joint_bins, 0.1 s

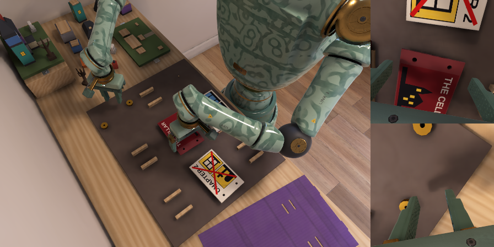R joints 78 40 -86 81 104 -94 -146, 543 -249 56, 1 0 -100, 60 -80 1, 38. L joints 54 16 -60 96 98 -134 16, 450 59 62, 0 0 -100, 99 -12 0, 110. Torso joints 314. Base. Camera 717 342 823, -34 -38 -86, -74 67 0

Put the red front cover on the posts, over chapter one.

128 128 128 128 128 128 128 88 126 128 128 127 125 130 126 255 128 128 128 128
